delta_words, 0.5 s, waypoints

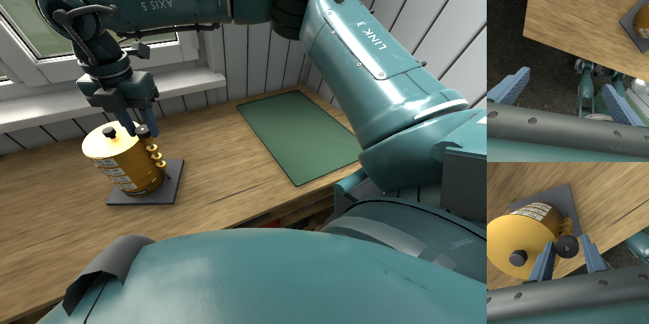R -221 266 310, -1 100 1, 100 1 -5, 39. L -466 115 26, 0 100 0, 86 0 51, 110. Base. Head -31 51. Camera 1272, 0 77 64, 100 0 0

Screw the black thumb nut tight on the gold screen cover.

R away 1 ccw 60 L right 0 B500500500
